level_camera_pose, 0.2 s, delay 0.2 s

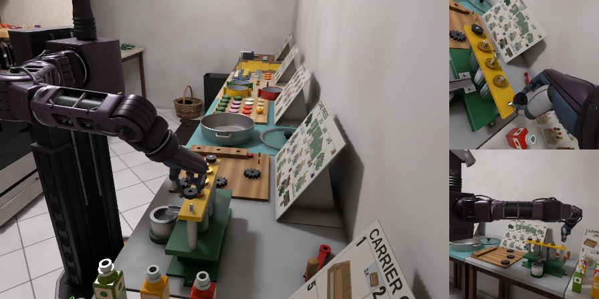R -64 361 551, 1 100 0, 93 -1 37, 13, tips 13 22 104, 13 57 105, 5 38 53, -8 36 47, -18 35 43. Base. Camera 1408, 1 43 90, 100 -2 0
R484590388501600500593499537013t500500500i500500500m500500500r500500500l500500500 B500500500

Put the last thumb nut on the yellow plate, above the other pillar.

R484593388500600501593500537000t501514496i502486496m500500501r500499500
